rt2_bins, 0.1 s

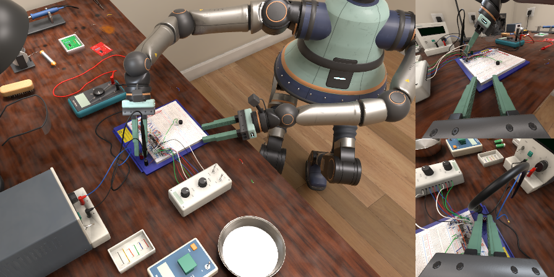R 528 -538 36, 64 14 -76, 23 -97 1, 9. L 417 -378 20, 22 -93 -28, -97 -23 0, 36. Camera 1093 -276 817, -63 -9 -77, -17 98 2

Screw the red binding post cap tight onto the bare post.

0 128 129 128 127 127 110 232 128 128 128 128 128 128 140
